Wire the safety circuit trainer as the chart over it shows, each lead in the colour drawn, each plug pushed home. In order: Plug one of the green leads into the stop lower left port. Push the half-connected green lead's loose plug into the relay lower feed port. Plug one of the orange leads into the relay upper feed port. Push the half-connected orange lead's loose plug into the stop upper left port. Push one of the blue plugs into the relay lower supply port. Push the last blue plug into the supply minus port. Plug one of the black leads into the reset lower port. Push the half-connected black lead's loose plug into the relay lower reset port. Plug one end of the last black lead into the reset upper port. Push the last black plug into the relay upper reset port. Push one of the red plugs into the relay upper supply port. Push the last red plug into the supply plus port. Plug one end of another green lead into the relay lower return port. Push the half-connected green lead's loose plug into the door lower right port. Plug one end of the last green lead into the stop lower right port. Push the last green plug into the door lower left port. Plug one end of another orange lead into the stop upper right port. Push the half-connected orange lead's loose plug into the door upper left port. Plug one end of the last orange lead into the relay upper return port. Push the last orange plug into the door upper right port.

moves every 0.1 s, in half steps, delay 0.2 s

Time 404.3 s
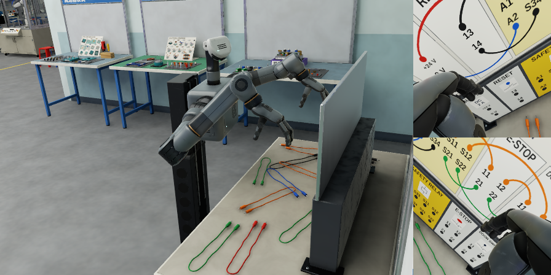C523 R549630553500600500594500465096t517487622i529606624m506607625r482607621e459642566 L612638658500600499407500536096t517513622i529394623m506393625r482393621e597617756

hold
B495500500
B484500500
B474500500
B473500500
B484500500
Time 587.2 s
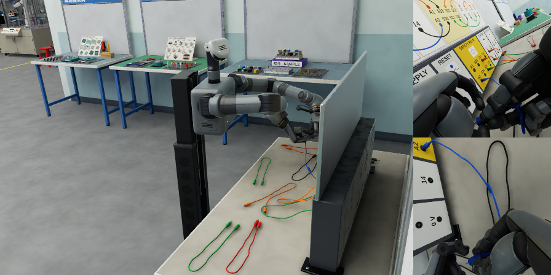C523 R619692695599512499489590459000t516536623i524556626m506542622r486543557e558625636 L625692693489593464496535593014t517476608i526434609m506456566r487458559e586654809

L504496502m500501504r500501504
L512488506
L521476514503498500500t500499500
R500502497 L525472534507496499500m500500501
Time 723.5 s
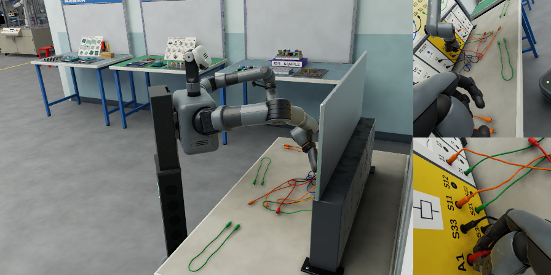C523 R624697609587528460453570446000t516538623i525559627m506544622r486543556e560618586 L579680763500600499488501599014t517475608i526432609m506457575r487460567e493642797

R513500490t505529486m500490493
R509500493t503517493i499488496m500500498r500499503
R503500495t502497499i500503498m500514502r500499505
R496500498t501483501i501511499m500525504r500497507
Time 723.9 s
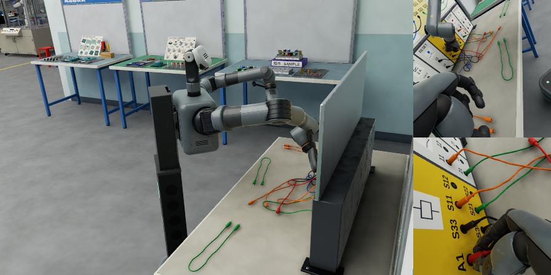C523 R624697610587528460453570446000t516538623i525559627m506544622r486543557e560618586 L579680762500600499488501599014t517475608i526432609m506457575r487460567e493642797

R487500503500502500500t501480501i501513498m500528502r500499506
R475500510t501483501i501512499m500521500r500499505
R460498524t500494500i501505499m500508499 L497498502
R448492534500498500500m500501500e502488509
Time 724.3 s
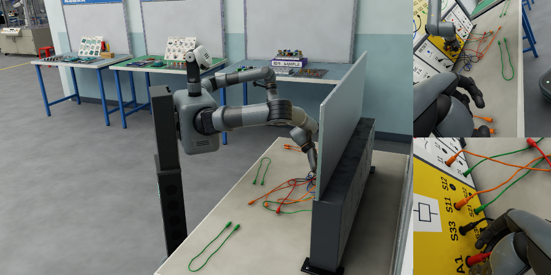C523 R622697610587527459453570446031t517523623i526570625m506570625r487541564e560618586 L580680762500600500488500599014t517475608i526432609m506457575r487460567e493642797

R441476539502494499500e497478505
R445458544504488499500t500501500
R465448549509470498500
R487448554513452497500m500499500
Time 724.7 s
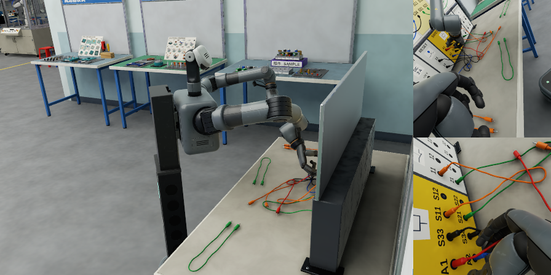C523 R611693617589527463455571445037t517520623i526573624m506574624r487541566e560615587 L579680762500600499488501599014t517475608i526432609m506457575r487460567e493642797

R499450557516442495500
R505452557516440495500
R507462548513448494500 L502500499
R505472535510462497500
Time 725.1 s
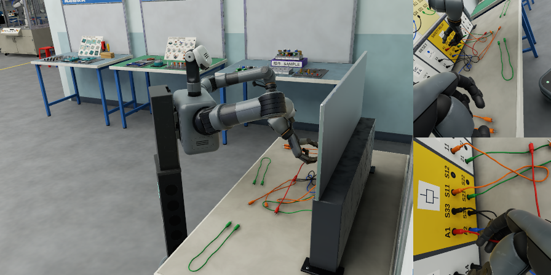C523 R609683630596527499478578441037t517520623i526573624m506574625r487541566e553608580 L579680762500600499488501599014t517475608i526432609m506457575r487460567e493642797

R502486522506478498500m500498500
L498500501
R501500502
hold
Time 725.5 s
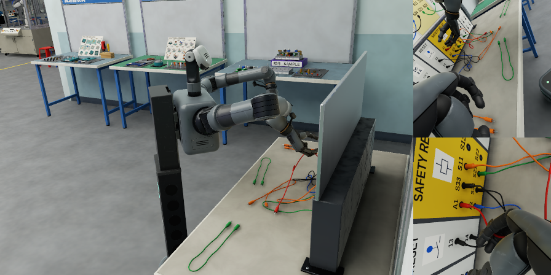C523 R610678638594524523493582443036t517520623i526573624m506573625r487541566e545607572 L579680762500600500488500599014t517475608i526432609m506457575r487460567e493642796

R499500498 L502500499
R498500497 B500500497
B500500490
B500500480
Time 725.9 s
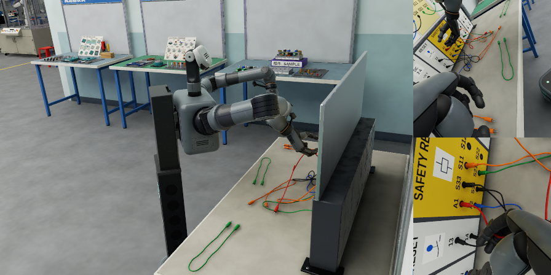C523 R610678638594524523493582443036t517520623i526573624m506572625r487541566e545607572 L579680762500600500488501599014t517475608i526432609m506457575r487460567e493642797

R500500497m500501500 B500500469
Rm500501500 B500500459
B500500451
L502500496 B500500444
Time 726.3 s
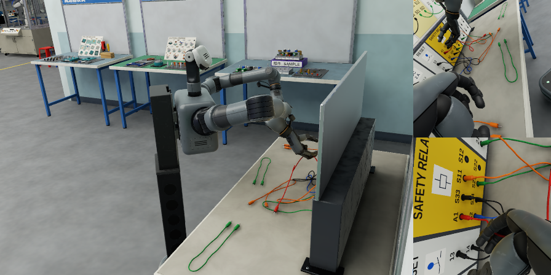C523 R608678631595524518490582443036t517520623i526573624m506572625r487541566e540607568 L584680757500600499493501600014t517475608i526432609m506457575r487460567e499642795

R499500498 L500500497 B500500438
B500500431
R498498497 L499498498 B500500427
R496498495 B500500422
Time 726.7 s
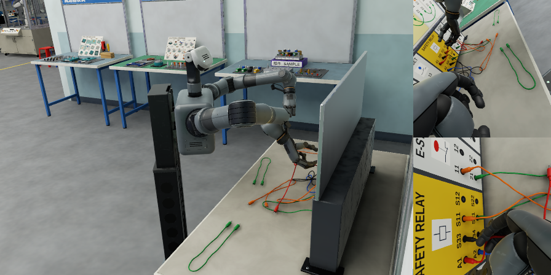C523 R599678604597524500480582446036t517520623i526573624m506573625r487541566e523607557 L599680732500600499511501599014t517475608i526432609m506457575r487460567e520642787

L498496497502502499500 B500500418
R488498492498502501500 L495496497 B500500415
Rm500505500 B500500414
Rm500510501 B500500413
